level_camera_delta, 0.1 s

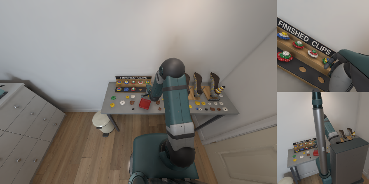R 78 739 587, -21 92 35, 9 -33 94, 38, tips 15 11 114, 15 83 116, 6 44 74. Base. Camera 802, 0 79 61, 100 0 0

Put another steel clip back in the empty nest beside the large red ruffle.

R556500486496505490501t500500500i500501500m500500500 B500500500
